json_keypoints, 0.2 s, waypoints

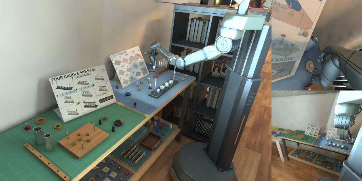R 331 -732 81, -16 2 -99, -8 -100 -1, 13, tips 22 33 128, 23 79 131, 7 52 89, -13 48 80. Base. Camera 957 1118 821, -21 -85 -47, -97 22 3
{"arm": {"points": [349.9, -734.5, 199.1, 332.4, -714.9, 80.8, 329.8, -748.2, 80.4], "thumb": [22.1, 33.3, 128.3], "index": [23.1, 79.3, 130.6], "middle": [7.5, 52.2, 89.1], "ring": [-13.4, 48.1, 79.9]}, "base": [0.0, 0.0, 0.000]}

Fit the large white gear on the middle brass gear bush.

{"arm": {"points": [339.2, -756.5, 179.0, 319.7, -738.0, 60.8, 317.1, -771.4, 60.8], "thumb": [22.2, 32.9, 128.3], "index": [23.1, 79.6, 130.5], "middle": [7.4, 52.3, 89.3], "ring": [-13.4, 48.0, 79.3]}}
